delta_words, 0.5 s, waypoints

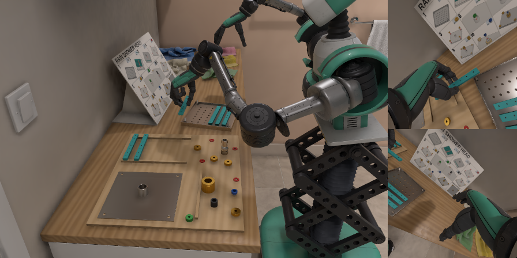R 148 386 1430, 0 100 0, -99 0 10, 96, tips 15 -12 123, 21 106 124, 4 106 125, -13 107 122, -28 104 102. L -48 504 1097, 3 100 -1, 98 -3 -19, 11, tips 16 -34 124, 24 -60 125, 7 -59 125, -10 -43 56, -22 -41 51. Base. Camera 625, -1 49 87, 100 3 0

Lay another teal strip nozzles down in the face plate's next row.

R right 0 L right 67 down 46 away 86 cw 4 tipright 3 close 11t501486496i499506498m499507497r500501500l500500501 B500500500
